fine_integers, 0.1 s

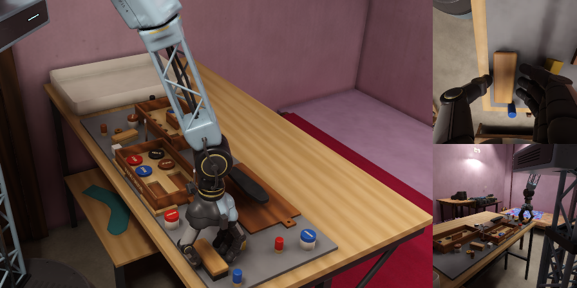R 705 -129 48, -1 0 -100, 75 67 -1, 52, tips 0 -38 176, 30 37 178, 0 37 178, -30 37 178. Camera 889 -1025 891, -16 85 -51, 98 20 2
70538,-12900,4789,-12800,-28612,97,5200,0,-3831,17565,3034,3684,17788,0,3699,17780,-3034,3668,17789

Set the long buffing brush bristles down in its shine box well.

70522,-12885,4849,-12800,-28629,96,5177,0,-3739,17568,3034,3509,17776,0,3533,17769,-3034,3505,17777
